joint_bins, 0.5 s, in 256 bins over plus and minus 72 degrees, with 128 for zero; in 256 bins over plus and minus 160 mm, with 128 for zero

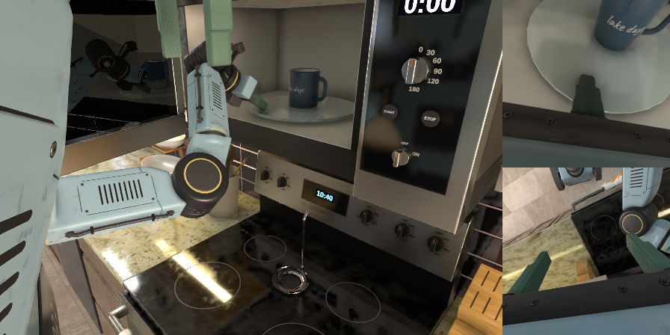R joints 159 -5 -112 57 -19 109 -119, 286 53 730, 0 0 -100, 0 100 0, 110. L joints 81 -8 45 84 -29 -93 140, 629 437 558, 80 12 -59, 14 -99 -1, 0. Torso joints 544. Camera 147 -283 749, 48 78 -39, 85 -53 -2

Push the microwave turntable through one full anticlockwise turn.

128 128 128 128 128 128 128 255 126 113 121 125 122 134 140 0 128
